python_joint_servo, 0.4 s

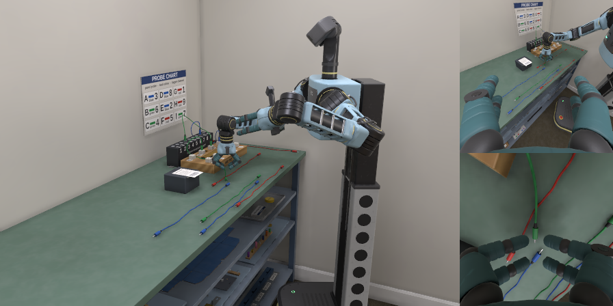R joints 48 25 -60 92 51 -100 -133, 473 -105 55, 0 -3 -100, -99 -11 0, 17, tips 19 -17 109, 19 17 109, -19 17 109, -19 -17 109. L joints 139 106 -111 82 -37 103 -160, 361 461 392, 31 -86 -40, -94 -34 0, 112, tips 19 66 131, 19 -66 131, -19 -66 131, -19 66 131. Torso joints 773. Base. Camera 443 1759 685, 1 -96 -28, -100 -1 0
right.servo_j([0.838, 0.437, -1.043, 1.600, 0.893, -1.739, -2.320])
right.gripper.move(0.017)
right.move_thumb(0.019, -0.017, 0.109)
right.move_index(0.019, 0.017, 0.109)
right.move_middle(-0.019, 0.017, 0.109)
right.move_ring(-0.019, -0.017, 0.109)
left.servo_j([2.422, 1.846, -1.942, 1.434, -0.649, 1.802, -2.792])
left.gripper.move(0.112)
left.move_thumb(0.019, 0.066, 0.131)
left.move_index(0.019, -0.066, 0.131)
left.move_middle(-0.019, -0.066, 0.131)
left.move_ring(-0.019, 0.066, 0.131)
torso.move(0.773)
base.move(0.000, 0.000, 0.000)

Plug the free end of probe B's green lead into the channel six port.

right.servo_j([0.854, 0.369, -1.179, 1.444, 0.743, -1.762, -2.272])
right.gripper.move(0.007)
right.move_thumb(0.019, -0.013, 0.108)
right.move_index(0.019, 0.012, 0.108)
right.move_middle(-0.019, 0.012, 0.108)
right.move_ring(-0.019, -0.012, 0.108)
left.servo_j([2.422, 1.847, -1.942, 1.435, -0.649, 1.803, -2.791])
